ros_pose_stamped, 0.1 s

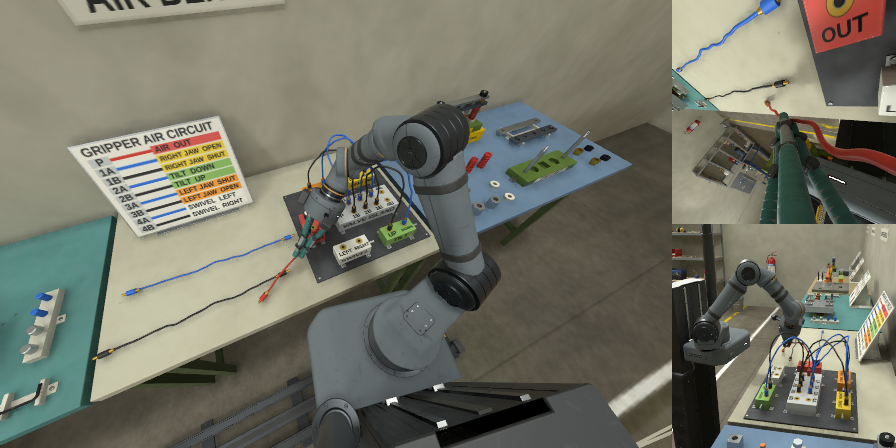R 339 193 118, -33 56 -76, 39 -65 -65, 7. Base. Head -13 55. Camera 10 153 713, 56 -13 -82, -22 -98 0
pose: {position: {x: 0.3392, y: 0.1926, z: 0.1175}, orientation: {x: -0.903, y: -0.250, z: 0.090, w: 0.338}}
gripper: {position: 0.0069}
base: {forward: 0.0000, left: 0.0000, turn_left: 0.000}
head: {pan: -0.221, tilt: 0.961}

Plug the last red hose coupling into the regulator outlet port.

pose: {position: {x: 0.3440, y: 0.1854, z: 0.0976}, orientation: {x: -0.911, y: -0.252, z: 0.083, w: 0.315}}
gripper: {position: 0.0000}
base: {forward: 0.0000, left: 0.0001, turn_left: 0.000}
